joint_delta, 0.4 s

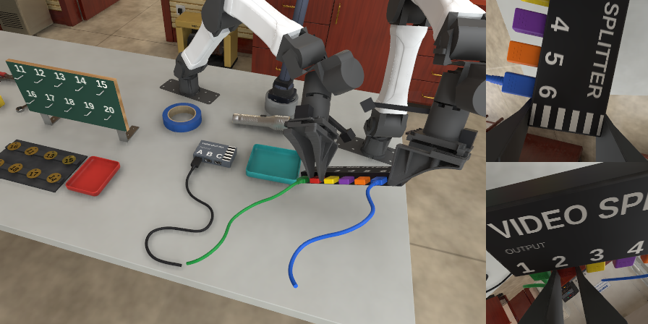R joints 68 41 63 33 131 67, 355 217 928, 80 24 -55, 4 89 45, 19. L joints -24 -19 115 60 83 54, 318 356 964, 43 6 -90, -88 24 -40, 70. Camera 853 299 1419, -65 -32 -69, -47 88 2

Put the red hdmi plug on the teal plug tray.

R479488504455585499490 L500503506623573377490
